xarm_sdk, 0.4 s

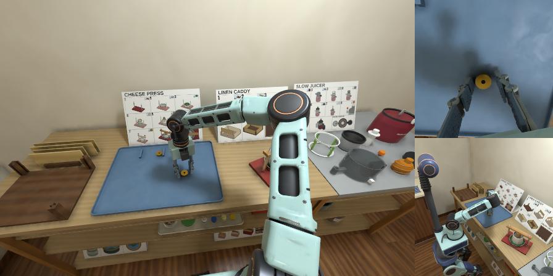R 499 172 27, 0 2 -100, 28 -96 -2, 46. Base. Head -7 40. Camera 5 125 631, 77 -9 -64, -12 -99 0
arm.set_servo_cartesian([498.9, 171.9, 27.1, -179.1, -0.1, 16.4])
arm.set_gripper_position(285)
base.move(0.0, 0.0, 0.0)
head.move(-7.0, 39.5)

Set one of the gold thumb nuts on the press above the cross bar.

arm.set_servo_cartesian([499.0, 172.8, 27.8, -179.1, -0.1, 16.8])
arm.set_gripper_position(150)
